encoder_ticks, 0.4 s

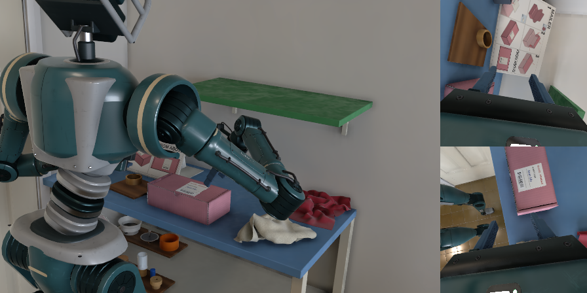R joints 35 43 -41 114 75 -83 -39, 411 -123 176, 5 50 -86, 100 -2 5, 70. L joints 1 36 -46 130 -46 -82 158, 422 224 179, 89 34 -29, 31 -1 95, 70. Torso joints 440. Base. Camera -759 -839 726, 81 49 -31, 53 -85 5
2451,2543,1583,3349,2899,1103,1602,70,2057,2454,1526,3524,1527,1113,3848,70,440,0,0,2048

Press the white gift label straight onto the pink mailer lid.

done
